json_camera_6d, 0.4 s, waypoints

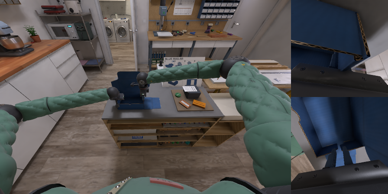R -19 4 839, 0 64 77, -2 -77 64, 21. L -237 23 895, -1 25 97, -100 1 -1, 9. Base. Camera 1430, 0 -71 -71
{"right": {"position": [-0.019, 0.004, 0.839], "rotation": [-1.000, 0.016, -0.015, -0.022, -0.765, 0.644], "gripper": 0.021}, "left": {"position": [-0.237, 0.023, 0.895], "rotation": [0.016, 0.969, -0.245, -1.000, 0.013, -0.012], "gripper": 0.009}, "base": [0.000, 0.000, 0.000]}

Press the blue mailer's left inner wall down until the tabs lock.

{"right": {"position": [-0.018, 0.009, 0.843], "rotation": [-1.000, 0.017, -0.014, -0.022, -0.767, 0.641], "gripper": 0.021}, "left": {"position": [-0.236, 0.040, 0.914], "rotation": [0.013, 0.978, -0.211, -1.000, 0.010, -0.017], "gripper": 0.008}, "base": [0.000, 0.000, 0.000]}
